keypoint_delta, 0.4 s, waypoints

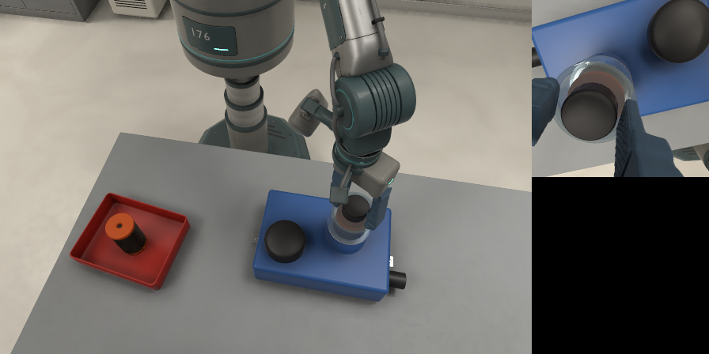R 119 594 315, 1 100 0, -74 1 68, 53. Base. Camera 790, -2 85 52, 100 3 0

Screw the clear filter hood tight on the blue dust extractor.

R497501485478500546520500454 B500500500
